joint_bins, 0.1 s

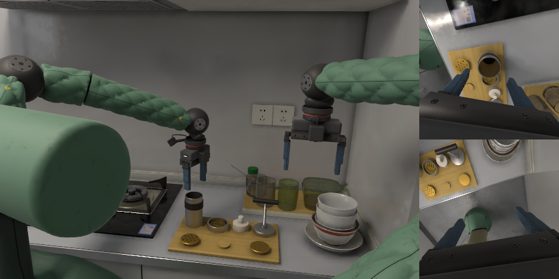R joints -14 132 30 113 131 -83 37, 615 -354 332, 0 0 -100, 0 -100 0, 110. L joints 129 17 -127 90 -51 70 125, 809 -4 173, 0 0 -100, 95 -32 0, 82. Torso joints 471. Camera -200 -283 618, 94 22 -27, 23 -97 2

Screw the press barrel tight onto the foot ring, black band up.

128 128 128 128 128 128 128 255 127 128 127 129 127 126 130 189 128
